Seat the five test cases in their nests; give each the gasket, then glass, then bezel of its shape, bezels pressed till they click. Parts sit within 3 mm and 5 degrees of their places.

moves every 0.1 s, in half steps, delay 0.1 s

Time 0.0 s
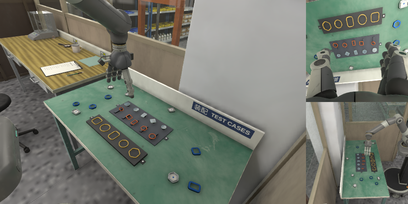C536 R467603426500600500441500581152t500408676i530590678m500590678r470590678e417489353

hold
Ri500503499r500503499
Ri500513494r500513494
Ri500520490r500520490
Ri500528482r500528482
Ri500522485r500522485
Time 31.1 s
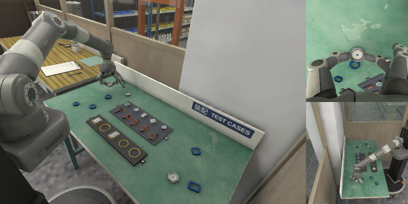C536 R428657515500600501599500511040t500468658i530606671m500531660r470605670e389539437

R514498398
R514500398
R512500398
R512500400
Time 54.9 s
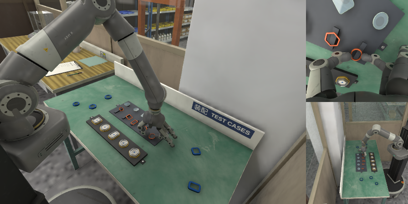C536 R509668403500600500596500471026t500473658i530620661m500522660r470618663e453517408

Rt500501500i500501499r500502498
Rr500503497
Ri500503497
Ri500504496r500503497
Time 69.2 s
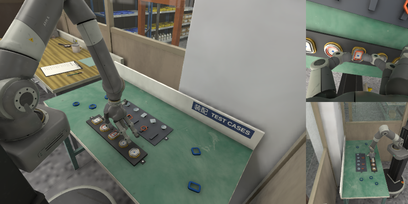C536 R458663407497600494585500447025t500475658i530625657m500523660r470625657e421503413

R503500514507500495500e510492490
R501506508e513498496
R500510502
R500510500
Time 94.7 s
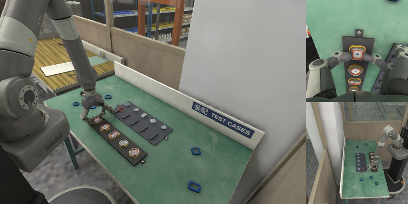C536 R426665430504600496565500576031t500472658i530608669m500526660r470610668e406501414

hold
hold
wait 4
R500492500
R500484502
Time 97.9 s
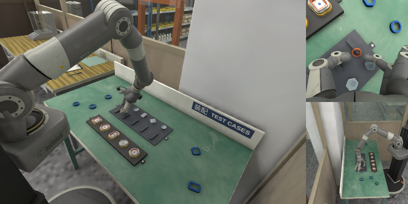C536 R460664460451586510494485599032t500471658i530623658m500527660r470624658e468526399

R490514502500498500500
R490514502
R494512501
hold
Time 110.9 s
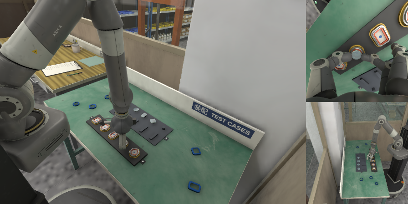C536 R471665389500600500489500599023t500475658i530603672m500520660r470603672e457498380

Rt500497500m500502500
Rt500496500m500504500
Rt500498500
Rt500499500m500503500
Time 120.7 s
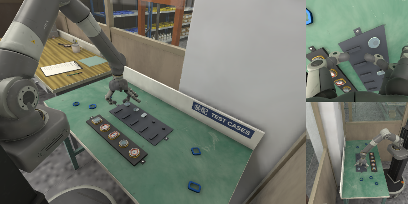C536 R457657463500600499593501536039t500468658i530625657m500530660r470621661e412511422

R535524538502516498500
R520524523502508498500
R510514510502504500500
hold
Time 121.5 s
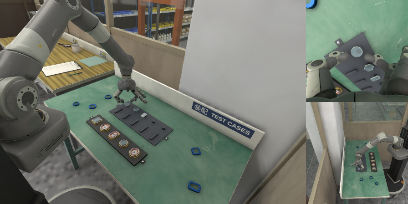C536 R466663472500600500597500523039t500468658i530625657m500530660r470621661e416521428

R500508500
R500514500
R500518500
R500516500
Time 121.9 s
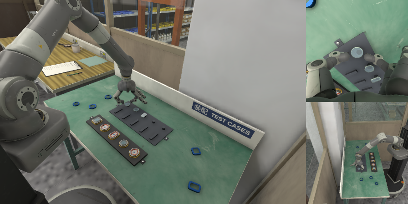C536 R466665472500600500597500524039t500468658i530625657m500530660r470621661e417523429

R500512500
R500506500
hold
hold
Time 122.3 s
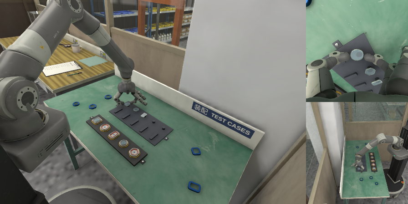C536 R466667472500600500597500524039t500468658i530625657m500530660r470621661e417524429

Rt500505500m500495500r500504496
hold
Rt500505500m500495500
Rt500503500m500495500
Rt500499500m500498499
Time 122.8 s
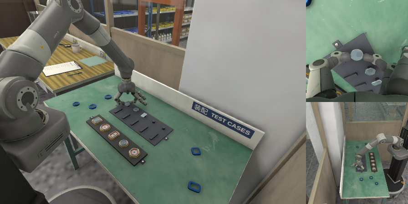C536 R466667472500600500597500524031t500472658i530625657m500526660r470620661e417524429

Rt500500499i500495504m500495498r500502498
R500502500i500493506m500496498r500498501
Rt500503499i500493506m500496499r500496503
Ri500492506r500497502
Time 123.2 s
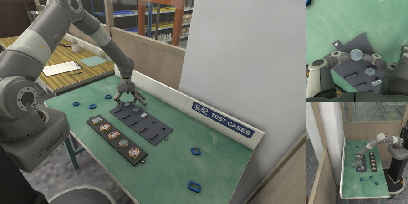C536 R466667472500600500597500524030t500471658i530620661m500524659r470616664e417524429

Ri500492506r500499500
Ri500492506r500501499
R500496500i500492505
R500488500t500503498i500493504r500504497
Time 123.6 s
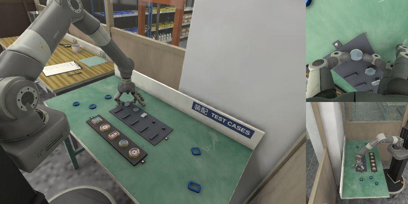C536 R466667472500600500597500524029t500471658i530612667m500524660r470609670e417524429

R496474491
R490462477500502500500i500496502
R480458459500506500500
R470466436500510500500
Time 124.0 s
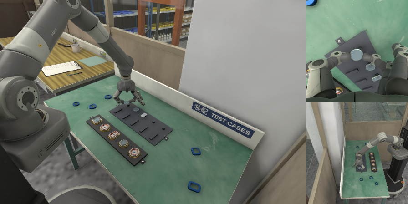C536 R464661469500600500597500522029t500472658i530605671m500524660r470608670e414516425

R464478417500512500500
R461492408498512500500
R458498404498512500500
R456500404498512500500
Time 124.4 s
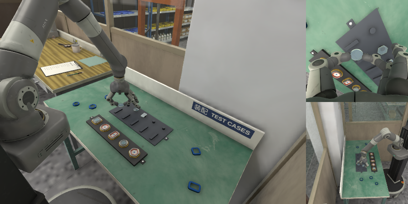C536 R458657453500600501599500514029t500472657i530603672m500524660r470608670e412507418

R456500404498512500500
R458502404498512500500
R459508410498512502500
R465514419500512502500
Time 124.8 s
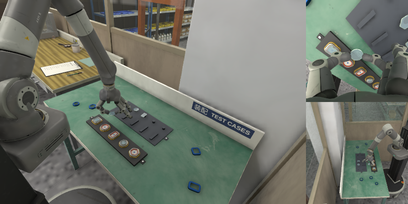C536 R448657431501600500600499505029t500472657i530603672m500524660r470608670e412498410

R472518438500508500500
R482520459498504500500
R490516479
R497508492
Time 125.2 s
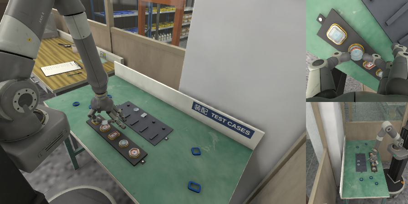C536 R442660417500600500600500499029t500472657i530603672m500524660r470608670e420496405

R500502498500502502500
hold
R500500500
hold
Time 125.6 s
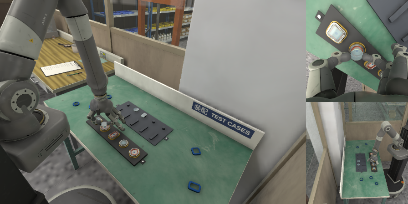C536 R441661416500600500600500497029t500472657i530603672m500524660r470608670e422496405

R500504500
R500510500
R500514500
R502514500
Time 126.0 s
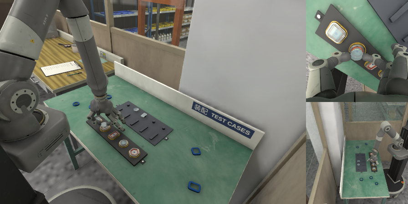C536 R441663416499600500600501498029t500472657i530603672m500524660r470608670e424497405

R500512502t500501500m500498499r500502499
R502508502t500501500m500499500r500501500
R500504500t500498500m500502500
Rt500497500m500503500
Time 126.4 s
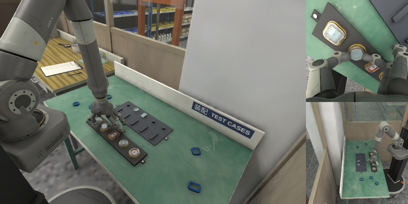C536 R441665416500600500600500498029t500472658i530603672m500524660r470609670e427499406

Rt500495500m500504500
Rt500497500m500504500
hold
Rm500503500
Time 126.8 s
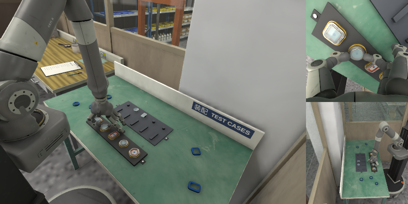C536 R441665416500600500600500498036t500468658i530603672m500527660r470608670e428499406

Ri500510494r500508494
R500496500i500514491m500501500r500507495
R500490500t500501500i500514490r500513490
R507480505500502498500i500512491m500499500r500510492
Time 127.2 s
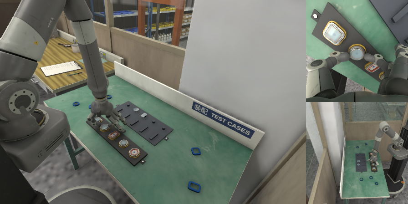C536 R441665416500600500600500498039t500468657i530613666m500530660r470612668e427499406

R520468511500506498500i500509493r500506495e444486506
R541466523500512500500t500505501i500507495m500495500r500507493e447492510
R563472535500520500500m500495500e466506516
R581482542498526500500t500504500m500495500
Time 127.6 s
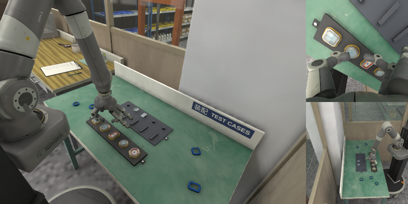C536 R450658421500600500599500488032t500471658i530625657m500526660r470618663e417497407

R588492547498528500500t500503500m500497500
R592500548500528500500t500501499i500499501m500495498r500505496
R595502550500528498500t500501500i500499500m500499500r500506495
R594502548500528498500t500501499i500499501m500495498r500505496
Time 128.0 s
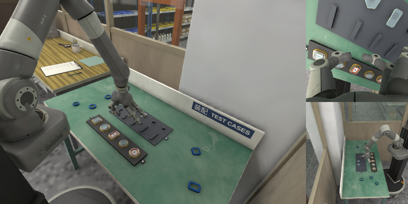C536 R468657430499600500595500469026t500473658i530625657m500522659r470620661e418503414

R593502550502528500500t500505498i500496504m500491497r500499501
R588508547502528500500t500501500i500504496m500501501r500502498
R579516541502524498500i500503497
R559522532502518498500r500502498
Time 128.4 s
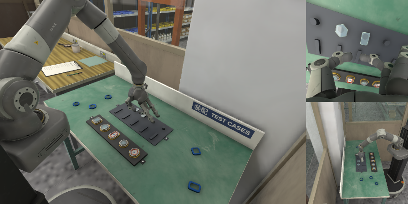C536 R490659442499600499585500447022t500476657i530624658m500520659r470623659e426517423

R538526521502512498500r500503497
R520520511502508498500
R507510505
hold
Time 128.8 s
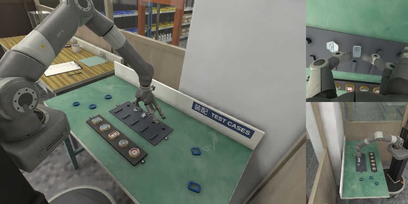C536 R496663445500600500581500442025t500475658i530625657m500523660r470622659e429523426

hold
R500504500502500500500
R502510502504502497500
R504514501504502497500
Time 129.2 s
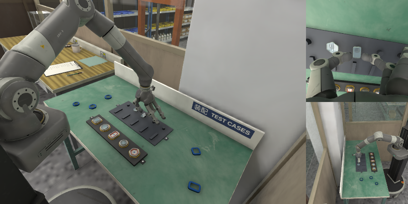C536 R496664446500600501581500442025t500475658i530625657m500523660r470623659e429523426

R502516502
R500514500502500500500
R498512500
hold
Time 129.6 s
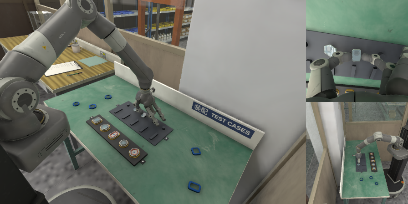C536 R496667446501600502581500441025t500475658i530625657m500523660r470623659e431525426

R500502500
hold
Rt500506500m500495500r500502498
R500500500
Rm500495500
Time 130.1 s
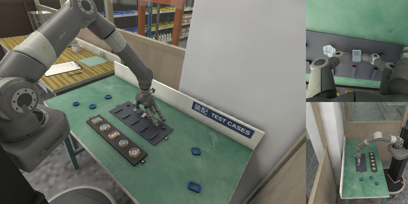C536 R496667446501600503581500441021t500477658i530625657m500521660r470622659e431525426

Rt500499500m500499499
Rt500501498i500496504m500495497r500501499
Ri500493506r500497502
Rt500502499i500493506m500495498r500495504
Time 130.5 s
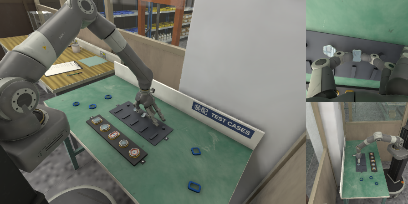C536 R496667446501600503581500441018t500478658i530624658m500519660r470621661e431525426

Ri500492506r500495504
Ri500492506r500498502
Ri500492506
Ri500492505
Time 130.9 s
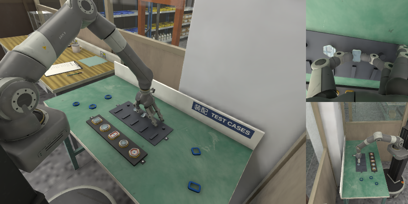C536 R496667446501600503581500441018t500478657i530614666m500519660r470613667e431525426

hold
Ri500496502r500499501
R500496500i500495503m500497499
R500488500
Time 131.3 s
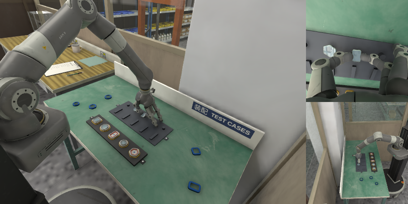C536 R496667446501600503581500441018t500478658i530606670m500519660r470613667e431525426

R495474495
R485460482
R469458465498502500500
R454464447
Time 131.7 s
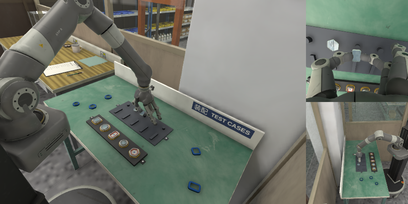C536 R494661443502600503581500441018t500478658i530603672m500519660r470611668e429520424

R442478437498504502500
R436490428498504502500
R431498425498504502500
R431500425498504500500
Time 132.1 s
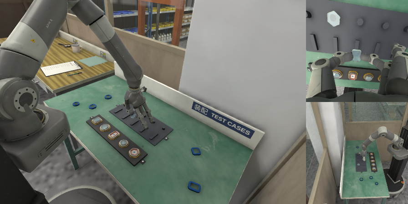C536 R479657426501600502579500438018t500478658i530603672m500519660r470611668e423506415

R431502425498504500500
R431502425496504503500
R436506428e501476473
R444514437498502502500e514482475
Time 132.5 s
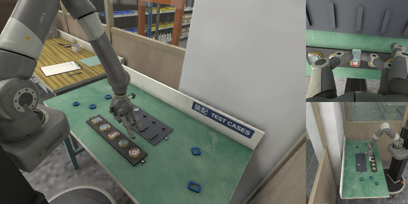C536 R465657412501600501577500436018t500478658i530603672m500519660r470611668e422500409

R455520451498504502500
R472522467
R485516482
R495508493
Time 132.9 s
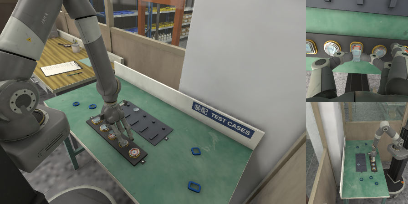C536 R457661402500600500576500435018t500478658i530603672m500519660r470611668e427497405

hold
hold
hold
R503506504
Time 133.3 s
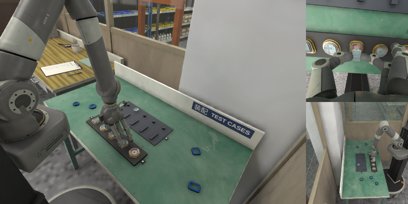C536 R456662401500600500576500435018t500478658i530603672m500519660r470611668e428498404

R505512505
R505516503
R502516502t500502499m500498500
R500510500t500501500m500499500
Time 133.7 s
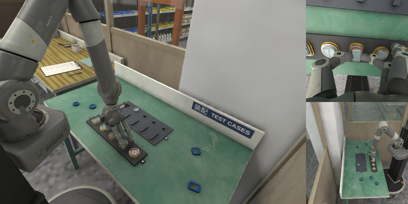C536 R457664402500600500576500435018t500478658i530603672m500519660r470611668e431500406

R500506500t500499500m500501500
Rt500497500m500502499
Rt500497500m500503500
hold
